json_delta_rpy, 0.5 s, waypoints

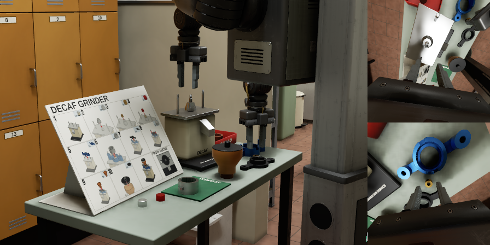R 394 -227 51, 0 0 -100, -23 -97 0, 38. L 494 -9 267, 1 0 -100, -95 -32 -1, 40. Base. Camera -814 1095 510, 75 -62 -21, -64 -77 0

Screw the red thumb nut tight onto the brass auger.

{"right": {"position": {"x": -4.8, "y": 1.8, "z": -16.8}, "rotation": {"roll": 0.1, "pitch": -0.2, "yaw": 0.0}}, "left": {"position": {"x": -76.2, "y": 97.7, "z": -28.5}, "rotation": {"roll": 0.2, "pitch": 0.6, "yaw": 4.4}}}
